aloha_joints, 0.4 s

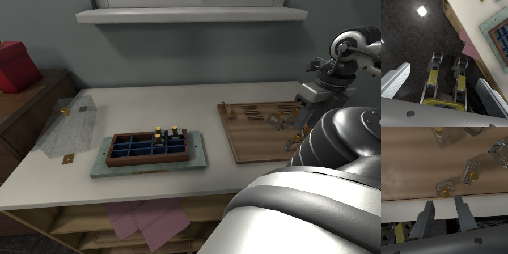R joints 92 138 -85 120 -88 96 16, 111 -541 117, 0 0 -100, -54 -84 0, 34. L joints 148 26 -111 90 141 -99 59, 360 99 379, 0 0 -100, 0 -100 0, 110. Torso joints 295. Base. Head -46 42. Camera 98 -60 425, 52 -53 -67, -72 -70 0
[2.580, 0.448, -1.930, 1.576, 2.454, -1.723, 1.028, 1.00, 1.606, 2.402, -1.480, 2.101, -1.532, 1.683, 0.273, 0.31, 0.295, 0.000, 0.000, 0.000, -0.802, 0.732]

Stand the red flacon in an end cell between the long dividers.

[2.580, 0.448, -1.930, 1.576, 2.454, -1.723, 1.028, 1.00, 1.604, 2.407, -1.491, 2.099, -1.541, 1.673, 0.266, 0.31, 0.295, 0.000, 0.000, 0.000, -0.800, 0.732]
